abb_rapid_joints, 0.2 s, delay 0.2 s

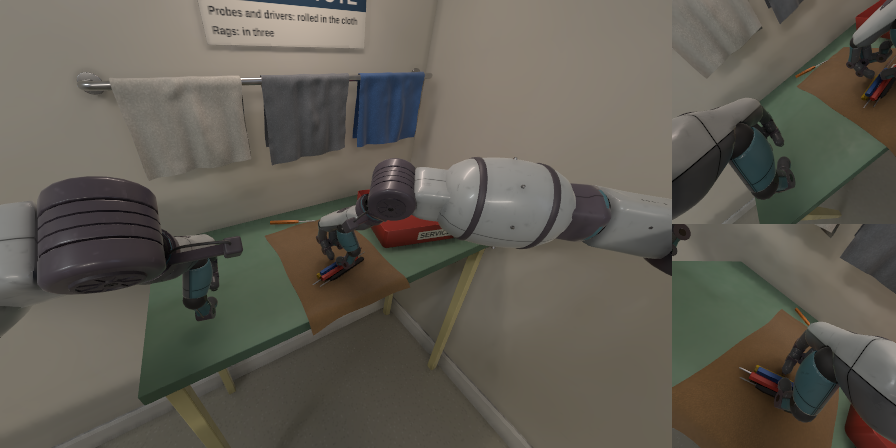R joints 117 60 -82 121 64 -62 44, 711 -162 29, -2 5 -100, 92 39 0, 2, tips 24 41 134, 27 72 136, 8 55 81. L joints 124 50 -82 136 55 -93 85, 618 97 86, 1 0 -100, -100 -2 -1, 10, tips 24 -36 134, 26 -80 136, 9 -54 92. Torso joints 268. Base. Head -17 33. Camera 267 -26 436, 80 -25 -54, -29 -96 0
T_ROB_R: MoveAbsJ [117.1,59.5,-81.8,120.8,63.5,-62.3,44.0], vmax, fine, tool0;
T_ROB_R: g_MoveTo 1.8;
T_ROB_R: Set_thumb [24.4,41.1,133.7];
T_ROB_R: Set_index [27.3,71.6,135.8];
T_ROB_R: Set_middle [8.5,54.8,81.1];
T_ROB_L: MoveAbsJ [123.8,49.6,-81.9,136.4,55.3,-93.0,85.3], vmax, fine, tool0;
T_ROB_L: g_MoveTo 10.2;
T_ROB_L: Set_thumb [24.4,-36.3,133.9];
T_ROB_L: Set_index [26.0,-79.7,135.6];
T_ROB_L: Set_middle [8.9,-54.1,92.4];
Set_torso [267.8];
Set_base [0.0,0.0,0.0];
Set_head [-17.0,33.0];

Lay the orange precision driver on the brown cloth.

T_ROB_R: g_MoveTo 11.2;
T_ROB_R: Set_thumb [24.4,35.8,133.7];
T_ROB_R: Set_index [26.3,80.6,135.8];
T_ROB_R: Set_middle [8.5,54.0,91.6];
T_ROB_L: Set_thumb [24.5,-35.5,134.0];
T_ROB_L: Set_index [26.3,-78.9,135.5];
T_ROB_L: Set_middle [8.9,-54.2,92.1];
Set_base [0.0,-0.2,0.0];
